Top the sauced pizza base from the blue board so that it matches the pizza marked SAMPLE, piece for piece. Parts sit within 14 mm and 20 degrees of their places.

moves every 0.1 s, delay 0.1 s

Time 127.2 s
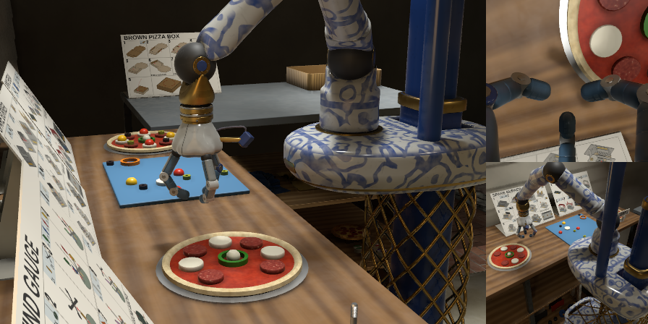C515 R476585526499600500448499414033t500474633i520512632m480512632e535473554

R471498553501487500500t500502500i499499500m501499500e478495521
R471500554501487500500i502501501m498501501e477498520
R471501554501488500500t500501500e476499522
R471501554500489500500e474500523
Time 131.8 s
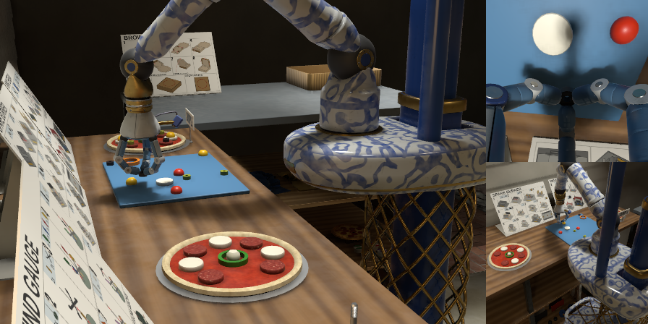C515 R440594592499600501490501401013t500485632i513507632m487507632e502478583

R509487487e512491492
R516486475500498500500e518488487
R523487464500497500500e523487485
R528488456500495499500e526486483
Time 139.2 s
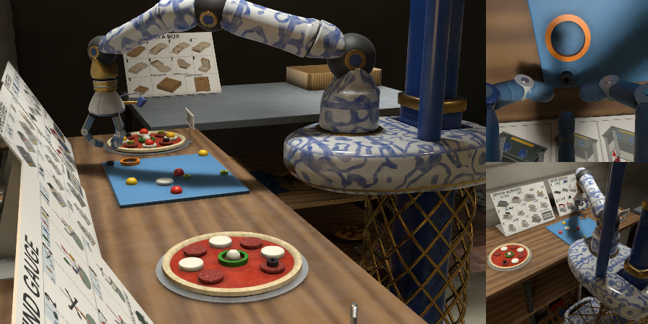C515 R411591644500600500470500405030t500477632i520511632m480511632e482503615

R498519500
R499521500
R500519500
R500514499
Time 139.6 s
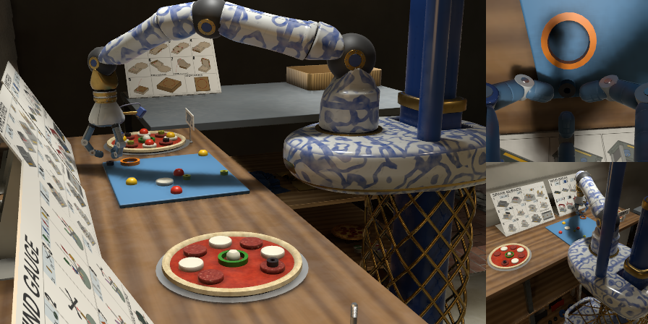C515 R410598644500600500470500405030t500477632i520511632m480511632e481507615

R500509500
R500504500
R500501500
hold
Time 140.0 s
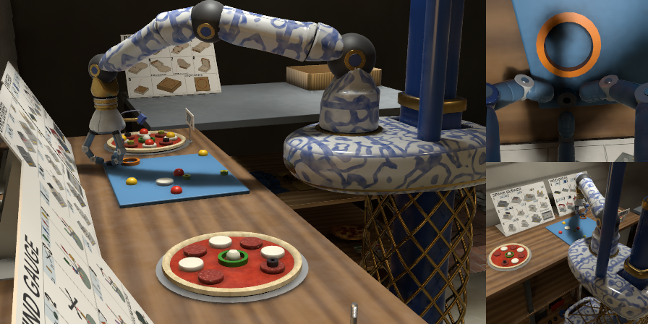C515 R410602644500600500470500405030t500477632i520511632m480511632e480509616

Rt500503500i498499500m502499500
Rt500506500i496498500m504498500
hold
Ri496498500m504498500
Rt500503500i496497500m504498500
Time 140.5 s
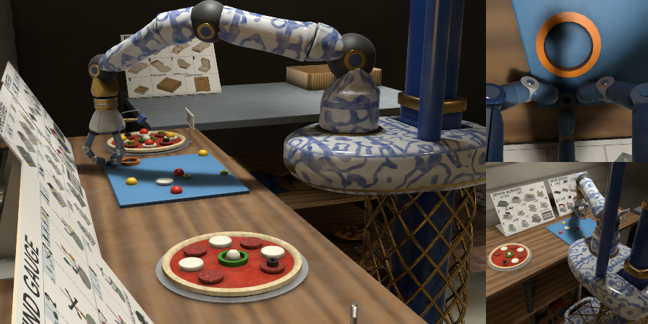C515 R410602644500600500470500405022t500482632i516510633m483509632e480509616

Ri496497500m504498500
Rt500503500i496497500m504498500
Rt500504500i495498500m504498500
Rt500500499i498499498m502499498
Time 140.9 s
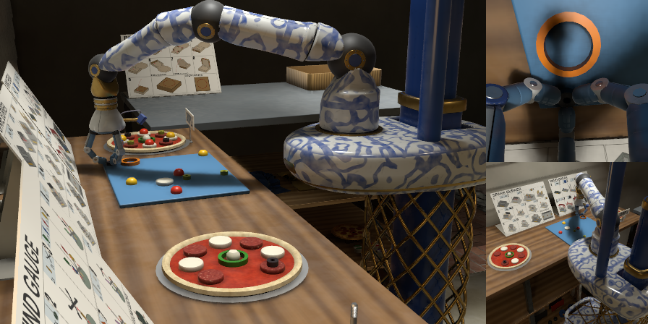C515 R410602644500600500470500405015t500484632i513507633m486508633e480509616

Rt500502498i495498496m504498497
R500500500
R500497500i496498497
R500491500m505498497
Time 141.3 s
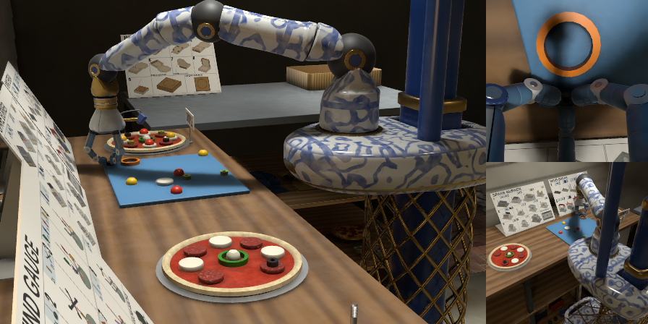C515 R410602644500600500470500405014t500484632i512507632m487507632e480509615

R500482500t500503498i495497496
R500477500m506497496
R500484500t500504498i494496496
hold
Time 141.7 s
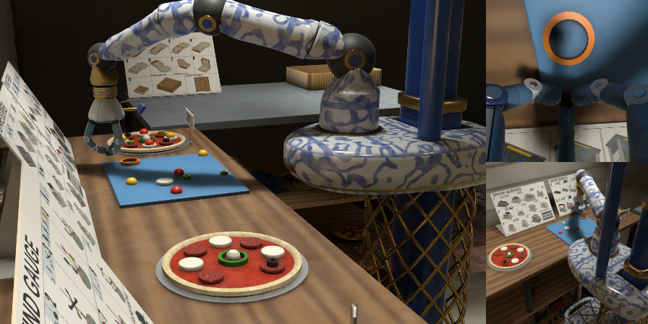C515 R410594644499600500470500405014t500484632i512507632m487507632e482505615

R500499500
Rt500504497
R501498499
R503493493
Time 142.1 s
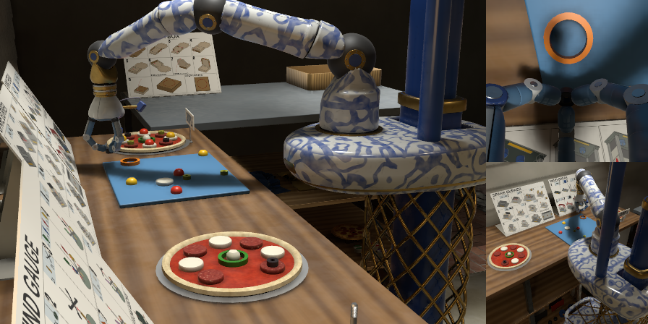C515 R410593644500600500470500405014t500484632i512507632m487507632e482504615

R507487485
R513486474e510476475
R518487462500499500500
R523488452500498500500
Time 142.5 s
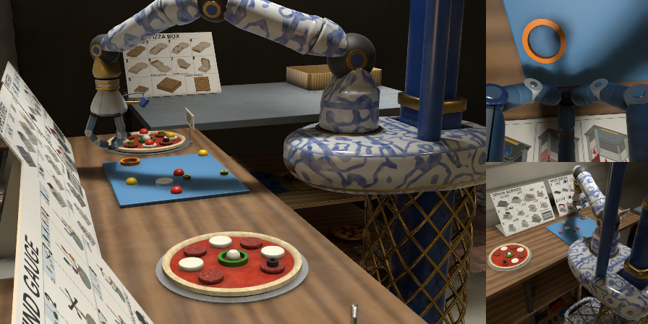C515 R414589635499600500470500405014t500484632i512507632m487507632e484497609

R526490446500498499500
R527492443500497499500
R527495442500496499500
R528497443500496499500e523483467
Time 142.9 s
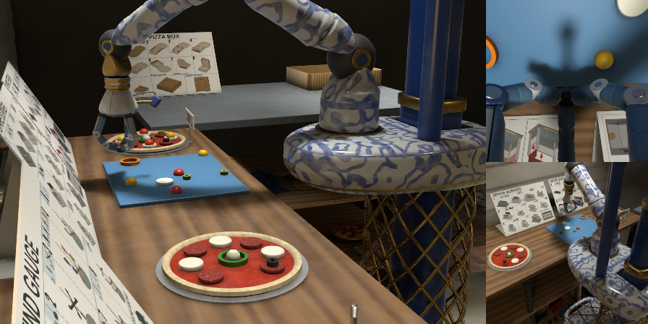C515 R426585611499600500474500403014t500484632i512507632m487507632e494483594

R528498443500497499500
R527499442500496499500
R527499443500496499500
R528500442500496499500
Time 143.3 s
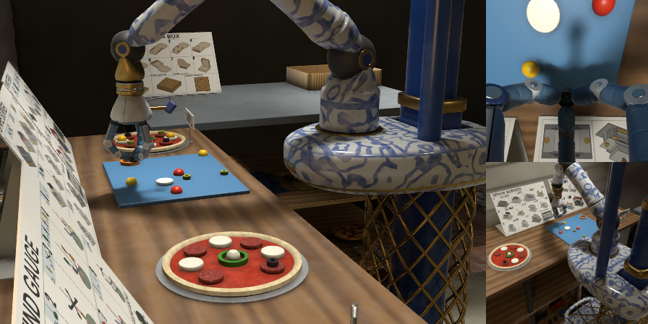C515 R438584585499600500480500402014t500484632i512507632m487507632e504476581

R527500443500496499500
R526500444500496499500e522498475
R527501443500495500500e522500474
R528501442500496500500e521501477
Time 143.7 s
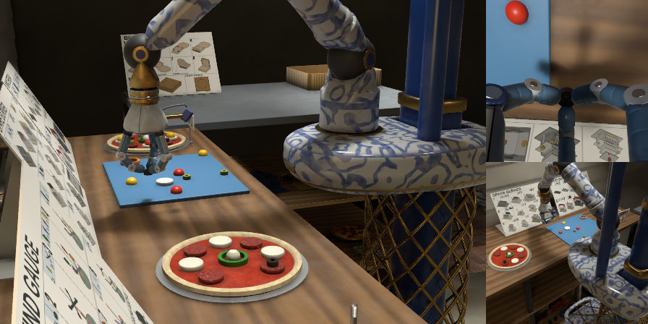C515 R450584560499600501486501401014t500484632i512507632m487507632e514473570

R527501442499496500500e519503478
R526502443499496500500
R527503443500497499500
R528505443500497499500
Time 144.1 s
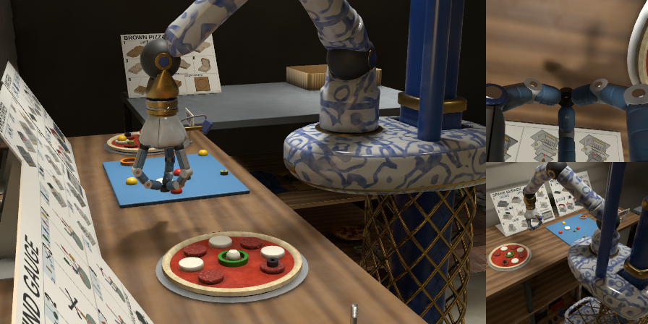C515 R462585534499600501492501400014t500484632i512507632m487507632e523475560

R527507444499497500500
R524509449499497500500e514516478
R521511455
R517514463499499500500
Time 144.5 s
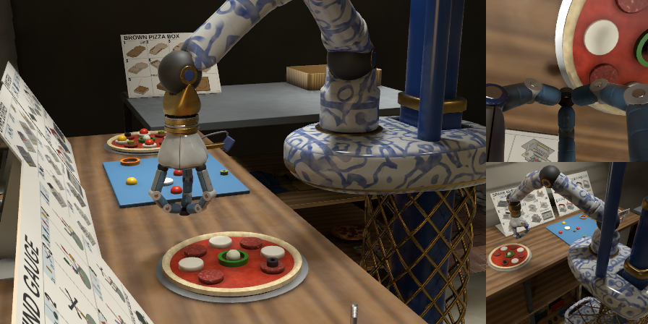C515 R474589508500600501496501400014t500484632i512507632m487507632e531483547

R512516474
R507519486
R502519495
R500515501
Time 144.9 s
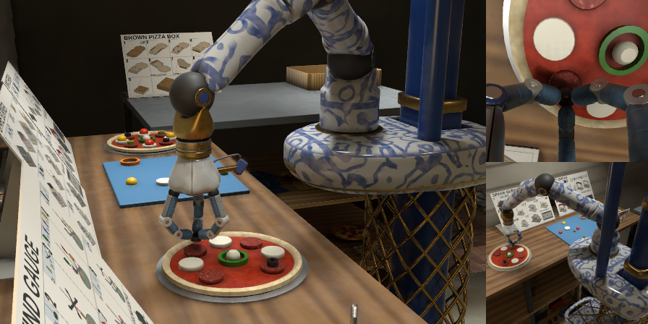C515 R478596500500600501497501400014t500484632i512507632m487507632e531489543

R500510501t500503498i496497498m505497497
R500505501t500501499i499499499m502499499
Rt500499500i501500500m499500500
Rt500498500i501501500m499501500
Rt500497500i502501500m498501500
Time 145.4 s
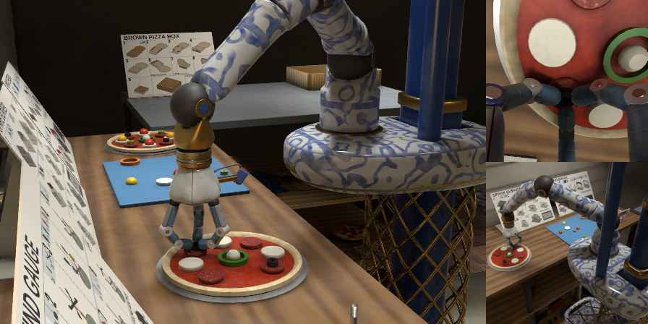C515 R478600500500600500497500400014t500484631i512507632m487507632e530491542

Rt500497500i503502500m497502500
Rt500497500i504502500m496502500
Rm497502500
Rt500499501i502502501
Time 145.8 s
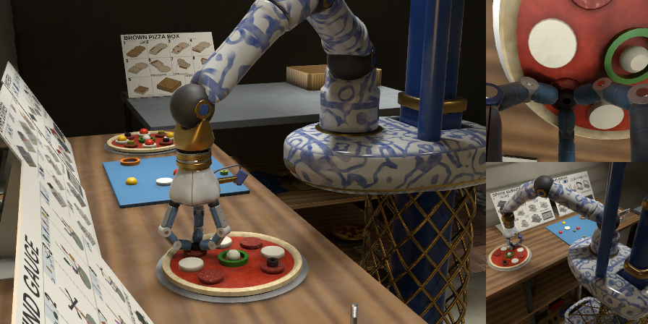C515 R478600500500600500497500400021t500481632i515508632m484509632e530491542

hold
Ri501501501m500501501
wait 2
R500489500
R500479502t500497500i503501500m498501500
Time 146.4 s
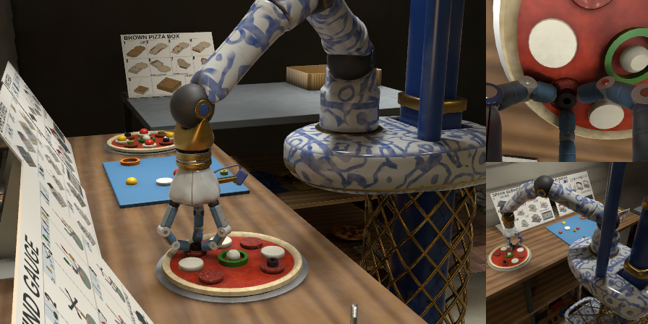C515 R478600501500600500497500400025t500480633i517510633m482511633e530491542

R500474517500501500500t500493500i506503500m494503500
R499475533500503500500m495503500e508472516
R498480549500506500500
R497485559501509500500
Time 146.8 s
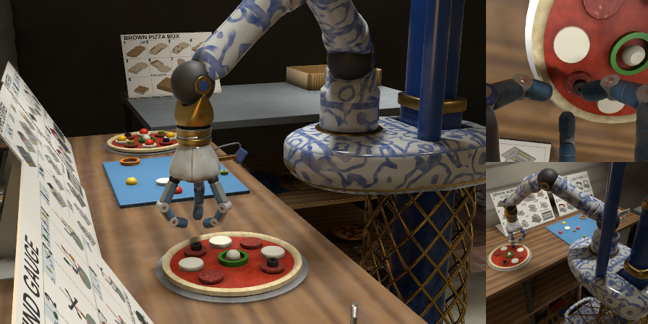C515 R477590508500600499495499400035t500474633i522512633m478513633e533482548

R497490565501512500500
R497493566501514499500
R497495565501515499500e498481524
R497497566501516500500e498484523
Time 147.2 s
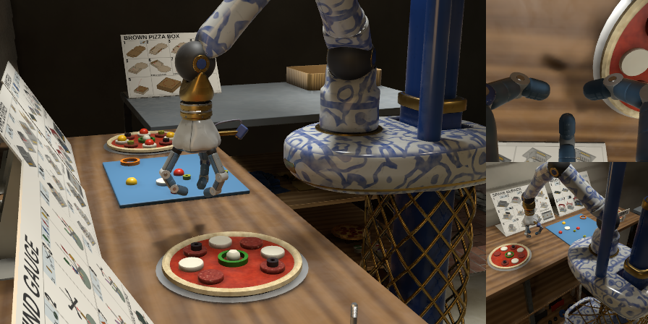C515 R476585539499600499475499403038t500473633i523513633m477514633e533467563

R497498566501517500500e496486523
R497499566501517499500e493489522
R497499565501518499500e491491522
R497500565501518500500e490493522
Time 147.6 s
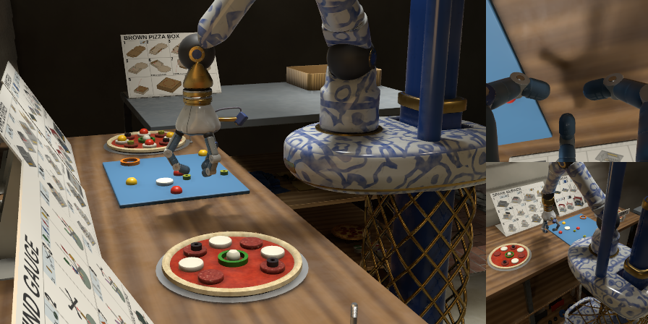C515 R475584564499600499454499411038t500473633i523513633m477514633e531462571

R497500565501519500500e489495521
R498500565501519500500e488497521
R497499565501518500500e486499521
R497499565501518500500e484502520
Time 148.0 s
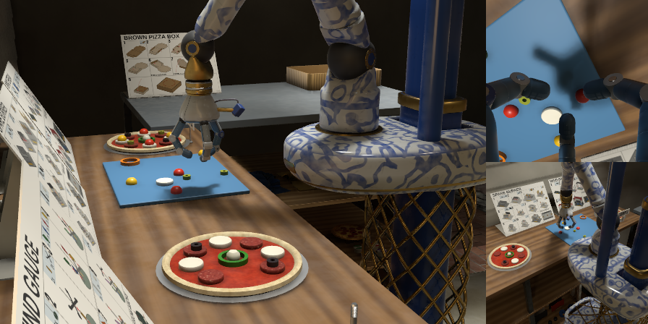C515 R474584593499600500431499428038t500473633i523513633m477514633e526459582

R497501565501517500500e481504521
R497501565500516500500e479506522
R497501564500515500500
R497503564501515500500
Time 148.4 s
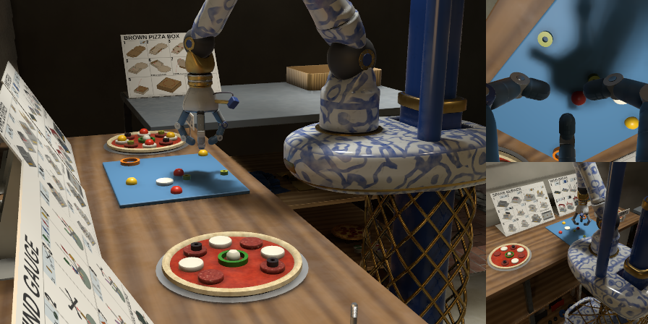C515 R473584622499600499414499448038t500473633i523513633m477514633e518461592

R497504564501513500500
R498506563501511500500
R498507556501509500500
R498508546501506500500e481516523
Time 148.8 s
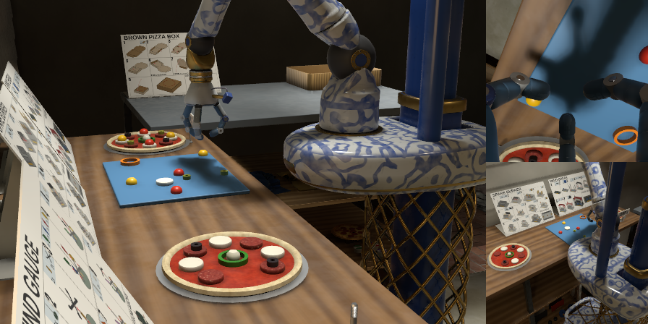C515 R472586650500600499406500467038t500473633i523513633m477514633e507466605

R499509532e486514517
R499509519e491509512
R500505509e496504506
hold
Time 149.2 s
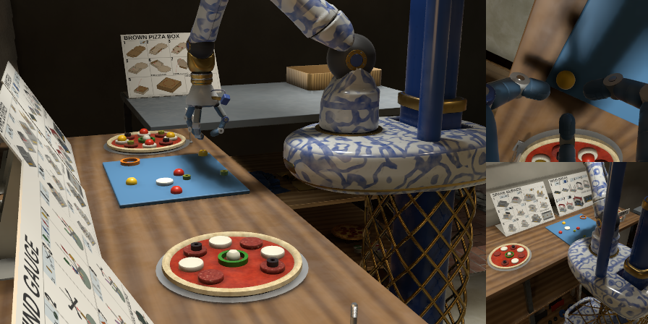C515 R471590666500600500404500472038t500473633i523513633m477514633e501472614

hold
hold
R498510500
R496521501
